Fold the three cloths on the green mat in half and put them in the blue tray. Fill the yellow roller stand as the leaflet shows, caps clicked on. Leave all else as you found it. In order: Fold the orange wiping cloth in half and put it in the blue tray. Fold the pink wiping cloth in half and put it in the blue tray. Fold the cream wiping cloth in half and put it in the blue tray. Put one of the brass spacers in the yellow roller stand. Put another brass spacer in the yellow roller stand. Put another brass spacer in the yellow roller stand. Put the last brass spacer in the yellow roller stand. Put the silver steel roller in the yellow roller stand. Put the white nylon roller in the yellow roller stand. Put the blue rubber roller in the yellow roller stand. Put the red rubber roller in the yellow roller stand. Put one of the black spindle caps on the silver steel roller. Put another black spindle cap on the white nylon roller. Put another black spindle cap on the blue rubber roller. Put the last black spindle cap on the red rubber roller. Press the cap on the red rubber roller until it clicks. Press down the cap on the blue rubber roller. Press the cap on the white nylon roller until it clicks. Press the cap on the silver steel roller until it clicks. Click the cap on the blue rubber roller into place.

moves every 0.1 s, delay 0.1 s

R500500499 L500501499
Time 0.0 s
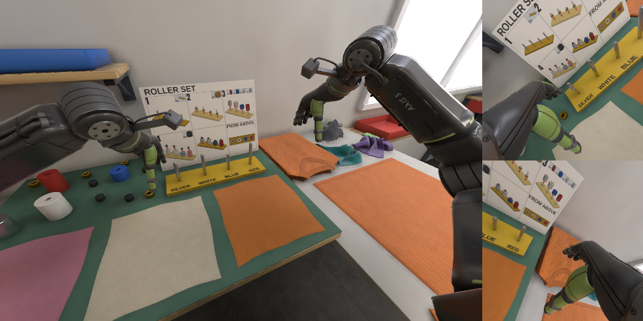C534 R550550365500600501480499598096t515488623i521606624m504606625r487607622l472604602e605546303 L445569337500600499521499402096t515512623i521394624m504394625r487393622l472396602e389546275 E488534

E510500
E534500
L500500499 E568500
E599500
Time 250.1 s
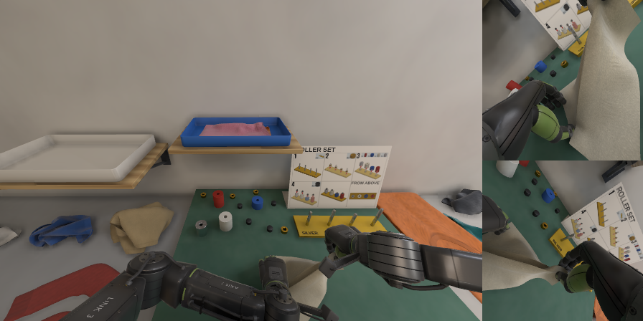C531 R568618314522598502487501599000t517544622i521558626m504553624r487549622l472551609e630558257 L526648311501599517487517402043t515482624i521425625m504424625r488423622l472421609e448606296 E500532

hold
R500501499
hold
R499500499
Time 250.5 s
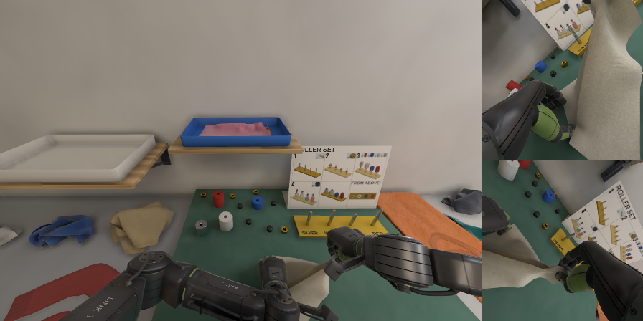C531 R569618313520598502487501599000t517544622i521558626m504553624r487549622l472551609e631558255 L526648311501599517487517402043t515482624i521425625m504424625r488423622l472421609e448606296 E500532

hold
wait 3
L496500499500500500500t495506500i500499500
L495495498498501499500t495507500i500497500m500498500r500498500l500498500
L496490498497502498500t496507500
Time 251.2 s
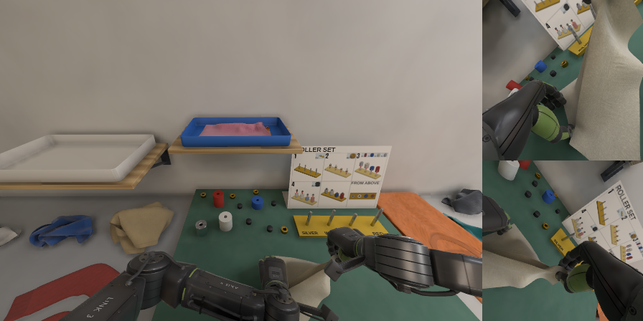C531 R568618313520598502487501599000t517544622i521558626m504553624r487549622l472551609e631558255 L526647311501599516487516402046t513485624i521424625m504424625r488423622l472421609e447606296 E500532

L498487498497502496500t501503500i500497500m500497500r500497500l500497500
L499488496497502496500t504498500
L500490496497502496500t504498500i500497500m500497500r500497500l500497500
L501492495496502496500
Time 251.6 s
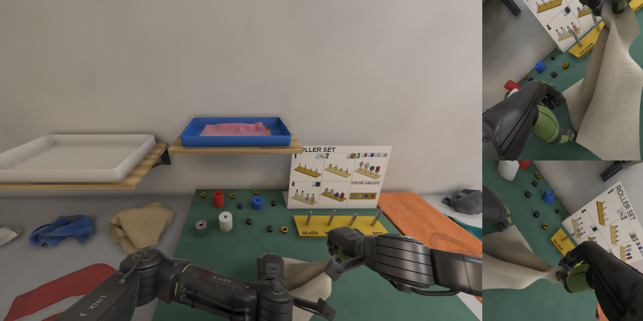C531 R568618313520598502487501599000t517544622i521558626m504553624r487549622l472551609e631558255 L526642310507599511484512402053t513488624i521421625m504420625r488420622l472418609e444605297 E500532

L503493494496502495500t501501500i500497500m500497500r500497500l500497500
L505495493497502495500e499499501
L506496493497501495500t500502500i500498500e501499501
L506498493498501496500
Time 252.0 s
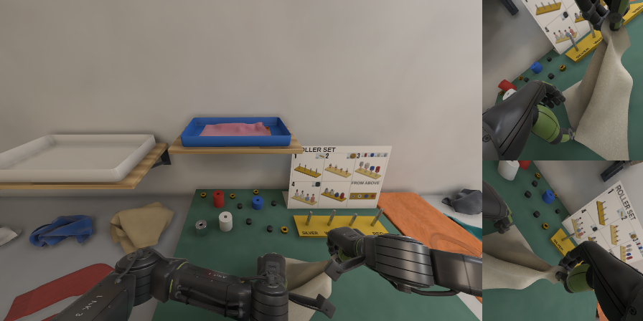C531 R568618313520598502487501599000t517544622i521558626m504553624r487549622l472551609e631558255 L528639307514599505482508402056t515488624i521418625m504417625r488417622l472414609e443605297 E500532

L504500495499501497500
L502501497
hold
hold
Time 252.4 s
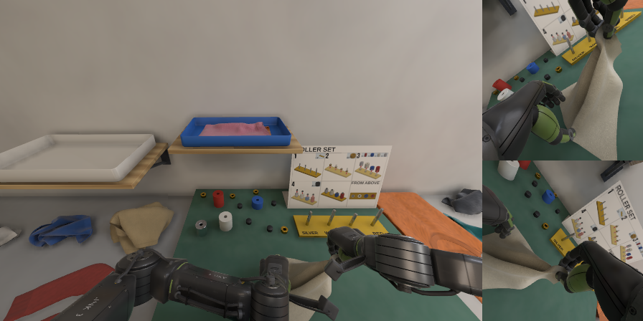C531 R568617313520598502487501599000t517544622i521558626m504553624r487549622l472551609e631558255 L530639305518598504482507402057t515489624i521417625m504417625r488417622l472414609e443605296 E500532

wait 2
R500501500500500501500 L499500501499500501500t501496500i500502500m500501500r500501500l500502500
R500502500 L499500502498499502500t501490500i500505500m500502500r500504500l500504500
R500504500500500501500 L499500503497499503500t501494500i500503500
R500505500500500501500 L499501503497499503500t501483497i500509499m500506499r500506500l500505500
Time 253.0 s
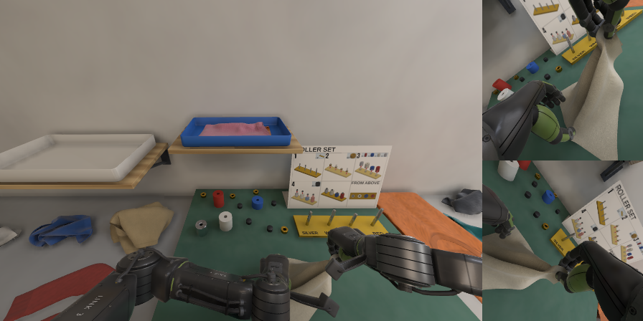C531 R569618313519598502487501599000t517544622i521558626m504553624r487549622l472551609e631558254 L530639306515599502483504402049t515483624i521420625m504418625r488419622l472418609e444605297 E500532

R501505500501500502500 L499500504497499503500t499500500i500504500m500505500
R501504500 L500500503496499503500t499500500i500505500m500505500r500505500l500506500
R501504500500500501500 L500501502496499503500t499504501m500504500r500504500
R501505501 L500501502497499503500t500494500i500503500m500501500r500504500l500504500
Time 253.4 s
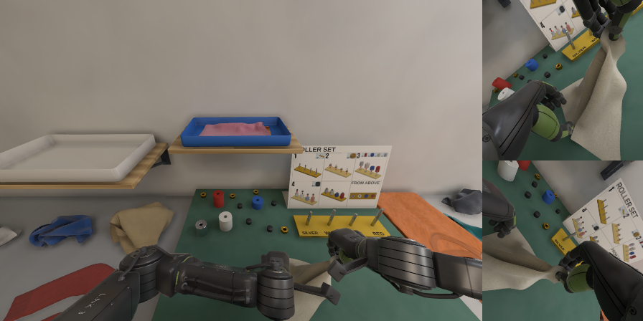C531 R569620314517599503487500599000t517544622i521558626m504553624r487549622l473551609e632559252 L529639308511599496484498401039t515479624i521426625m504424625r488425622l472424609e446604298 E500532

R501506500500500501500 L500500502497499504500t502479495i500509498m500504499
R501506500 L500501501497499504500t500498500i500503500m500504500r500503500l500503500
R501506500500500501500 L501503501496499504500
R502507501500500501500 L501504500496499504500t499504502i500499501m500499501r500503500l500502500
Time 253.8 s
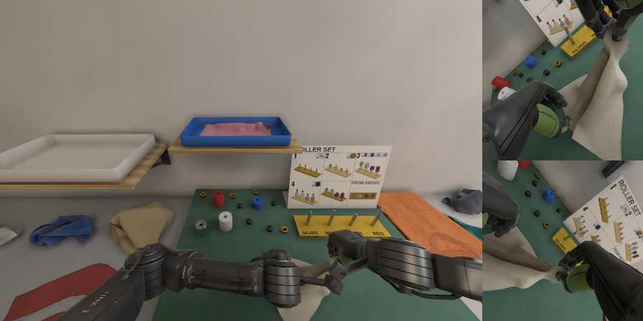C531 R570622314515599502487500599000t517544622i521558626m504553624r487549622l472551609e632560251 L530639308505599491486492401024t516470623i521432625m504429625r488429622l472427609e450603298 E500532

R502506501500500501500 L501505500497500504500t500503501m500502501
R501505500 L501507500497500503500t501495499i500503500m500502500
L500509500t500502500i500501500m500503500
R499502499 L499511499
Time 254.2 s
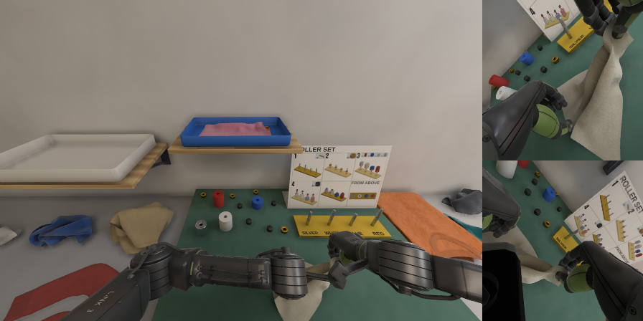C531 R571625315514599502487500599000t517544622i521558626m504553624r487549622l472551609e632560250 L530641308500599486487486402025t515472624i521433625m504431625r488431622l472429609e452603298 E500532

L498513499i500499500
L499514500
L499513500
L499510499
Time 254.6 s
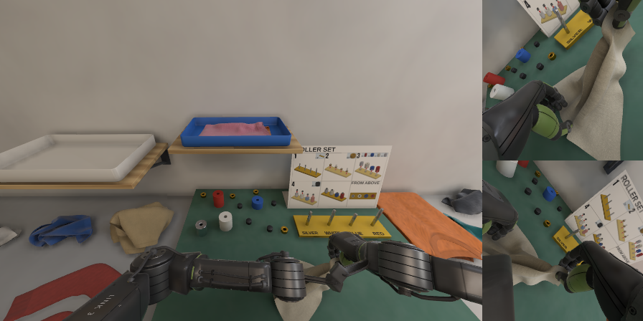C531 R571625315514599502487500599000t517544622i521558626m504553625r487549622l472551609e632560250 L530647308500599486487486402028t515475624i521432625m504432625r488431622l472429609e451605296 E500532

hold
hold
hold
hold
L499501498502500500500t500501500i500499500m499498500r500498500l501499500
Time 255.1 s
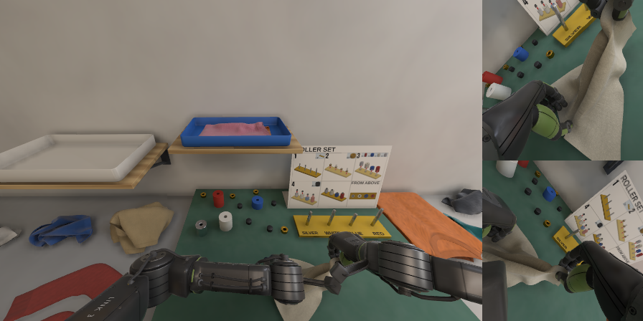C531 R571625315514599502487500599000t517544622i521558626m504553624r487549622l472551609e632560250 L530648308500599486487486402028t515475624i521432625m504432625r488431622l472429609e451606296 E500532

L499502497503500500500t500502500i500497500m499496500r500497500l501498500
L499502497503500500500t500502500
L499501498503500500500t500503500i500497500m500496500r500498500l500498500
L499502498503500500500m500496500e500498501
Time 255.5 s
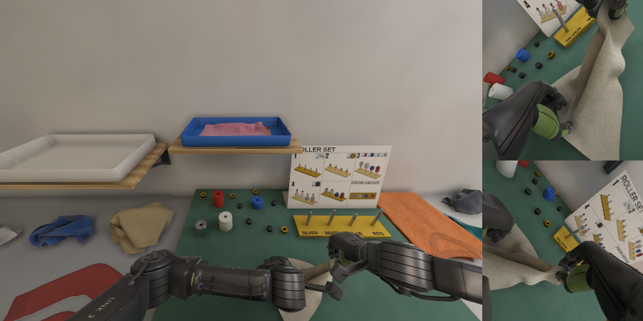C531 R571625315514599502487500599000t517544622i521558626m504553625r487549622l472551609e632560251 L530649308500600491487491401033t515477624i521430625m504429625r488428622l473427609e451606296 E500532

L499502497504500500500t500503500i501496500m500495500r500498500l500497500
L499502497504500500500i501496501m500495501l500498500
L499502497503500500500t500504501i501494501m500495501r500497500l500497500
L499502497503500500500
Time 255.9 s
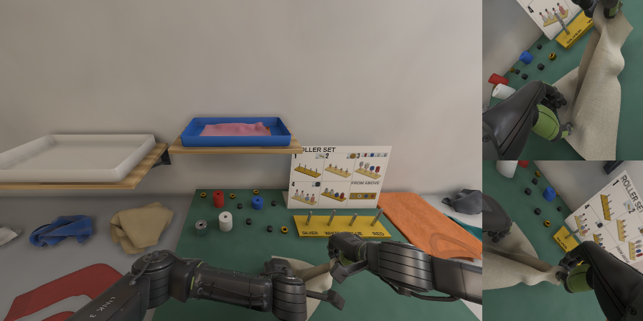C531 R571625315514599502487500599000t517544622i521558626m504553624r487549622l472551609e632560251 L530649307500600496487496401039t515479624i521426626m504425625r488426622l473424609e451606296 E500532

L499502497503500500500t501506500i500493500m500494500r500496500l500497500
L499502497503500500500t501505500
L499502497503500499500t501508499i500492499m501493500r500495500l500495500
L499502496503500499500i500494500
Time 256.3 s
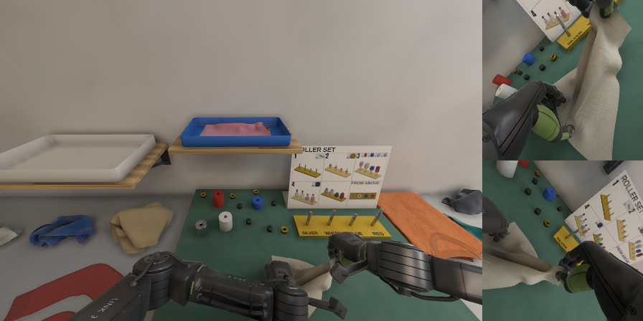C531 R571625315514599502487500599000t517544622i521558626m504553624r487549622l472551609e632560250 L530649306500600501487501401050t515484624i521419625m504418625r488422622l473420609e452607295 E500532

L498503495503500500500t500507500i500499500m500499500
L498503495i500503500m500503500
Lt500507501
Lt500508501m500502500
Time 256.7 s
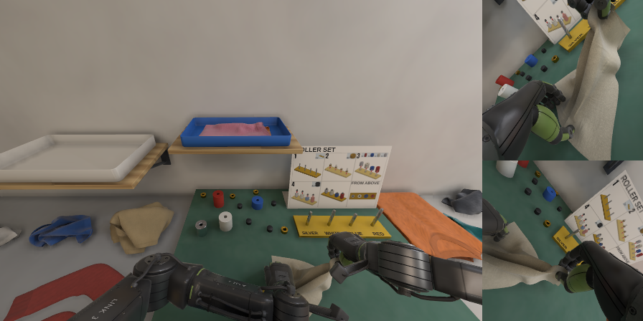C531 R571625315514599502487500599000t517544622i521558626m504553625r487549622l472551609e632560250 L530649305500600504487504401050t515484624i521419625m504419625r488419622l473417609e452607295 E500532

Lt500509500
Lt500510500
L499503498498500500500t500510500
L499503499497500500500t500510501
L499503500498500500500
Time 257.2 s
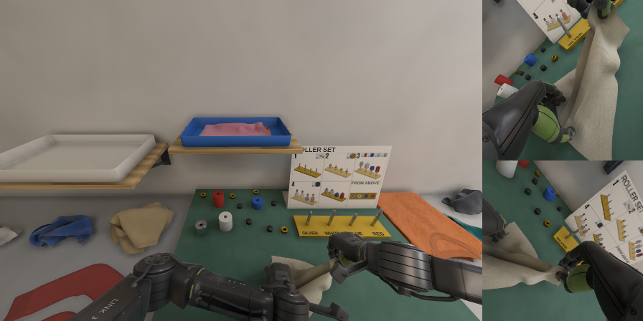C531 R571625315514599502487500599000t517544622i521558626m504553625r487549622l472551609e632560250 L530649305500600501487502401055t515489624i521419625m504419625r488419622l473417609e452607295 E500532

L499503500498500500500
Lt500498500i500502500m500501500r500505500l500505500
L499503499499500500500t501490499i499505500m500502500
Lt501483498i499508500m500504500
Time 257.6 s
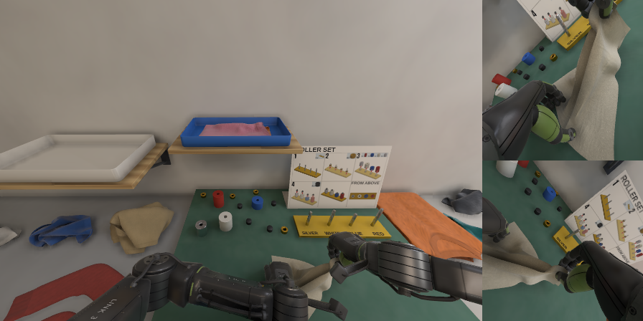C531 R571625315514599502487500599000t517544622i521558626m504553624r487549622l472551609e632560251 L530649306500600499487499401052t515488625i521421625m504419625r488423622l473421609e452607295 E500532

Lt501482497i500508499m500505499r500502500l500502500
Lt500490499m500506500r500504500l500504500
Lt500498500i500503500m500507500r500506500l500506500
Lt500503501m500506500
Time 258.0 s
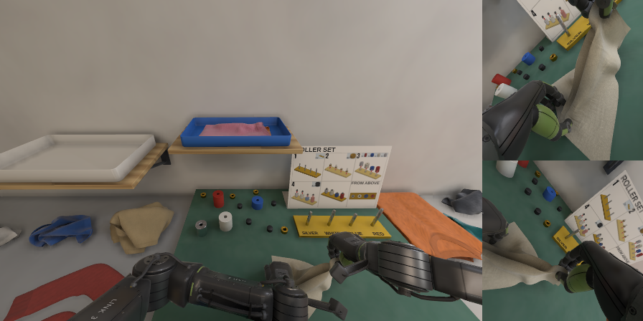C531 R571625315514599502487500599000t517544622i521558626m504553625r487549622l472551609e632560250 L530649306500600500487500401032t516472623i521429624m504422625r488428622l473426609e452607295 E500532

L499503497t500506501i500498501m500503500r500499500l500499500
Lt499509501i500495500m500501500r500494500l500494500
L499503496t499509501i500493500m500499500r500493500l500492500
Li500496500m500501500r500496500l500496500
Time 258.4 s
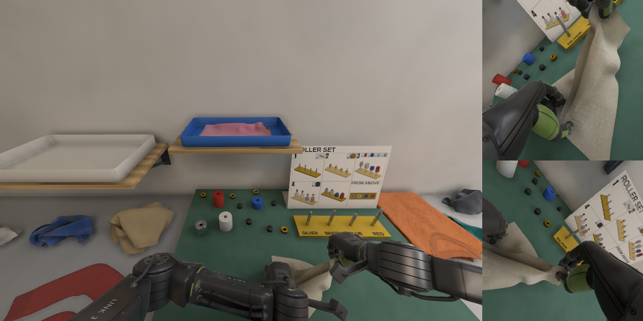C531 R571625315514599502487500599000t517544622i521558626m504553625r487549622l472551609e632560250 L530649306500600500487500401041t515479624i521425625m504422625r488424622l473422609e452607295 E500532

L499503497t500505500
L499503497t500503500i500501500m500503500r500501500l500502500
L499503496m500502500l500501500
L500503496t501493500i500503500r500504500l500504500
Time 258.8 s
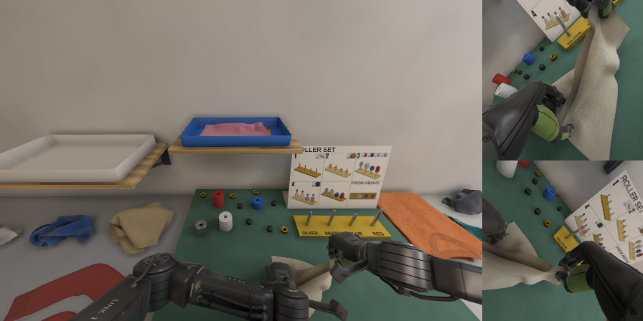C531 R571625315514599502487500599000t517544622i521558626m504553625r487549622l472551609e632560250 L530649305500600500487500401045t515482624i521424625m504421625r488424622l472422609e452607295 E500532

L500503496t501482497i500508499m500505499
L499503496t503472493i500513498m501509499
L499503496t503469489i500516496m501512498r500503500l500503500
Lt502482493m501511498r500504500l500504500
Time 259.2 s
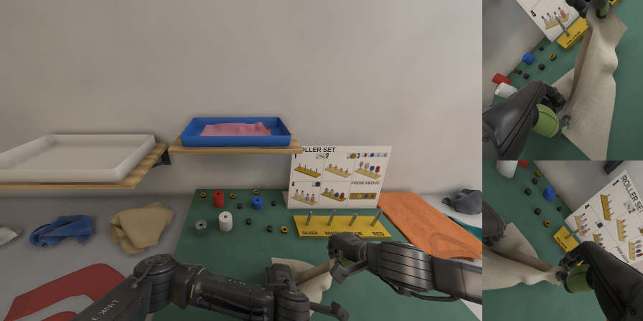C531 R571625315514599502487500599000t517544622i521558626m504553625r487549622l472551609e632560250 L530649304500600500487500401008t517455618i521437623m504426624r488427622l472426609e452607295 E500532

L499502497t500498500i500504499m500508499r500506500l500506500
Lt499503503i500502501r500505500l500505500
L499501497t499509504i500499501m500500501r500502500l500502500
Lt498518506i500494502m500498502r500498500l500498500
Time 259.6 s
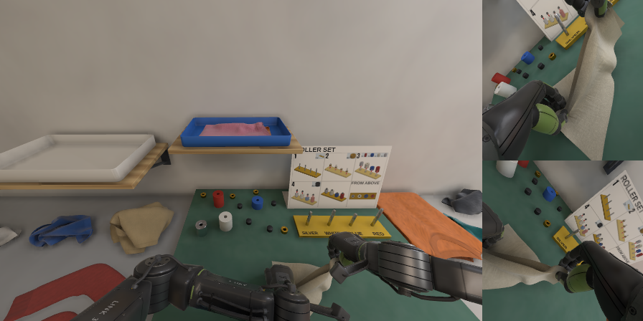C531 R571625315514599502487500599000t517544622i521558626m504553624r487549622l472551609e632560250 L530650303500600499487499401005t517455619i521438624m504433624r488433622l472431609e452608294 E500532

Lt498521505i500492502m500497502r500496500l500496500
Lt499518504i500492502
Lt500514502i500493501m500497501
Lt500510501i500493501
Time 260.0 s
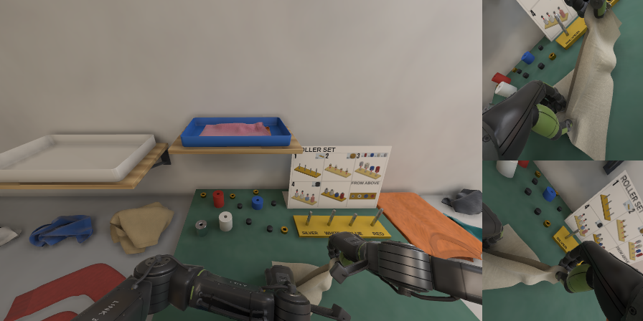C531 R571625315514599502487500599000t517544622i521558626m504553625r487549622l472551609e632560251 L530649303500600499487499401028t515475624i521432625m504431625r488430622l472428609e452608295 E500532

Lt500509501
hold
Li500495500m499497501
hold
Lt500504500
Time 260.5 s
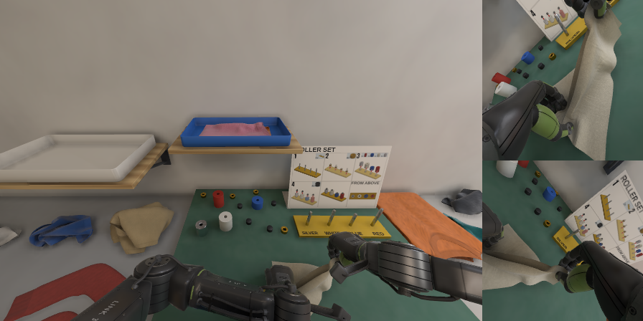C531 R571625315514599502487500599000t517544622i521558626m504553624r487549622l472551609e632560251 L530649303500600499487499401035t515479625i521428625m504430625r488429622l472428609e452608294 E500532

Lt500503500i500497500m500498501r500501500l500501500
Lt501495499i500502500m501500500r500504500l500504500
Lt501488498i500506499m500502499
Lt502482496i500509498m500504499
Lt501484496i500509498m500504499
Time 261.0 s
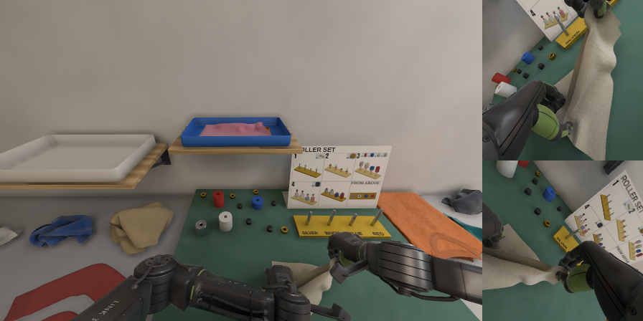C531 R571625315514599502487500599000t517544622i521558626m504553624r487549622l472551609e632560251 L530649303500600499487499401027t515472623i521429625m504431624r488433622l472431609e452608294 E500532

Lt500493499i500505500r500502500l500502500
Lt500502501i500500501m500503500
Lt499506502r500503500l500503500
Lt499506502m500503501r500503500l500503500
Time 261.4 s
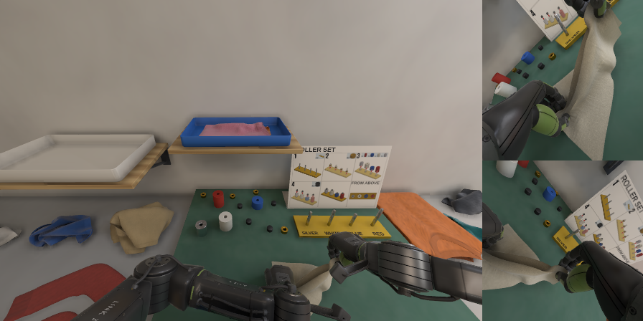C531 R571625315514599502487500599000t517544622i521558626m504553625r487549622l472551609e632560250 L530649303500600499487499401014t516463622i521435624m504432624r488435622l472433609e452608294 E500532

Lt499505502i500498501
Lt500503501
L499501498t500503500i500498500m500501500r500499500l500499500
L499498498t500505500i500498500m500499500r500495500l500495500
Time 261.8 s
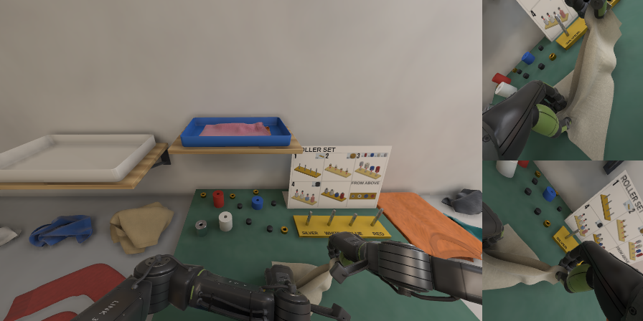C531 R571625315514599502487500599000t517544622i521558626m504553624r487549622l472551609e632560250 L530649303500600500487500401021t515469623i521433625m504433625r488437622l472435609e452608294 E500532

L499495499500500500500t500509501i500495500m500496500r500491500l500491500
L500493500t500507501i500497500
L500493500501500500500t500506500i500497500m500496500r500495500l500494500
L500495501t500503500i500498500r500497500
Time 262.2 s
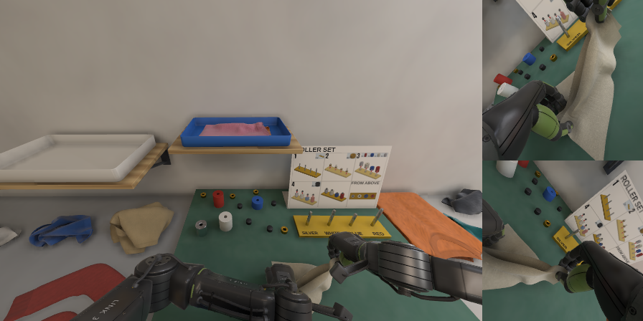C531 R571625315514599502487500599000t517544622i521558626m504553624r487549622l472551609e632560250 L530647303500600500487500401033t515477624i521429625m504429625r488428622l472426609e453607295 E500532

L503496501e504495503
L506497500m500499500
L508498500501499500500t500501500
L509499500i500499500
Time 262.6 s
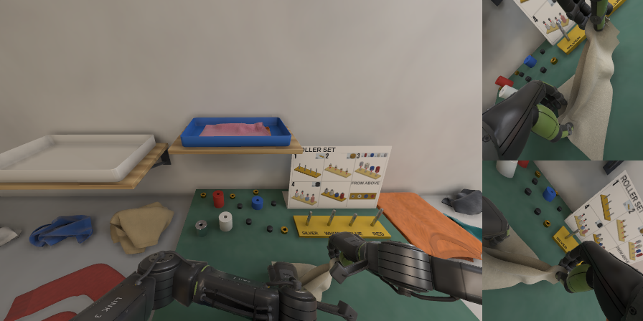C531 R571625315514599502487500599000t517544622i521558626m504553624r487549622l472551609e632560250 L533645304500600501488501401037t515479624i521428625m504427625r488427622l472425609e456606295 E500532

L508499500501499500500
L505499500
L503501500
L501504500501500500500
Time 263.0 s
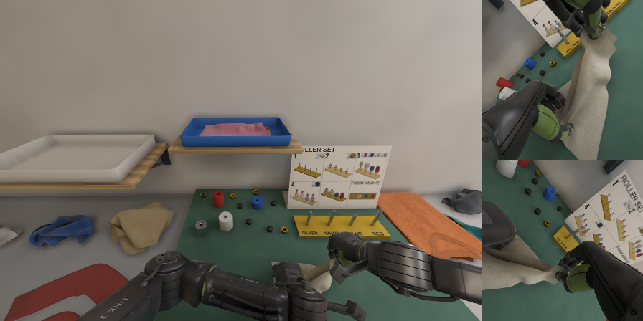C531 R571625315514599502487500599000t517544622i521558626m504553625r487549622l472551609e632560251 L536645304500600501489501401038t515480624i521427625m504427625r488427622l472425609e459605295 E500532

L499507499
L499509499
L499509500
L499508499
